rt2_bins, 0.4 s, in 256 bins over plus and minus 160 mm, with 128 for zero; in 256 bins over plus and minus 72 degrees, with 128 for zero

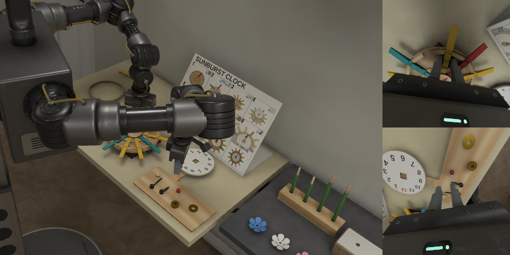R 451 -200 97, 0 0 -100, -64 -77 0, 21. L 447 137 49, 1 0 -100, 76 -65 0, 21. Base. Camera -76 -1122 1138, 40 66 -63, 89 -44 10

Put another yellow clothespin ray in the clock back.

0 128 128 128 128 128 128 206 122 138 147 128 128 133 205 128 128 128
